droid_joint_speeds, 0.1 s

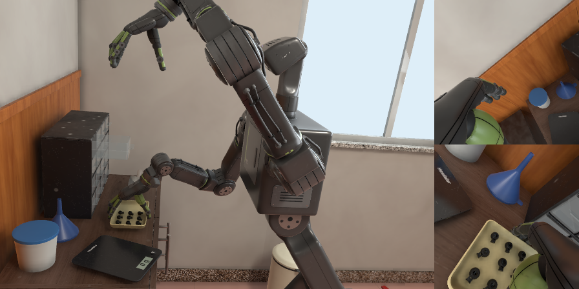R joints 11 26 -19 117 13 -83 28, 455 -209 32, -1 0 -100, 100 0 -1, 96, tips 15 -20 119, 21 113 121, 4 110 122, -12 110 120, -28 104 102. L joints 142 15 -87 75 -78 101 -118, 427 20 586, 0 0 -100, -100 0 0, 96, tips 15 12 123, 21 -106 124, 4 -106 125, -13 -107 122, -28 -104 102. Torso joints 440. Camera 359 994 686, -15 -95 -29, -99 12 10

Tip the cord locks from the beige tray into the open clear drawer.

[0.49, -0.33, -0.14, 0.10, -0.13, -0.65, 0.21, 0.00, 0.000, 0.018, 0.005, 0.001, -0.015, 0.011, 0.000, -0.012, 0.007, -0.006, -0.019, 0.005, 0.000, 0.000, 0.000, 0.00, 0.00, 0.00, 0.00, 0.00, 0.00, 0.00, 0.00, 0.000, 0.000, 0.000, 0.000, 0.000, 0.000, 0.000, 0.000, 0.000, 0.000, 0.000, 0.000, 0.000, 0.000, 0.000, 0.000]
